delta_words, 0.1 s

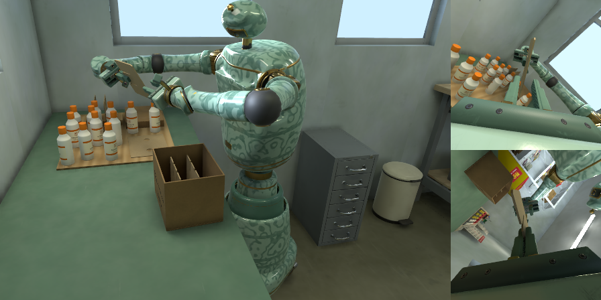R -341 310 1240, 70 0 -72, 62 -50 60, 2. L -244 314 1148, -70 1 71, 61 -51 61, 25. Base. Camera 617, 2 43 90, 100 -4 0

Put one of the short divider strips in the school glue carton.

R close 2 L left 4 away 2 tipaway 0 B500500500
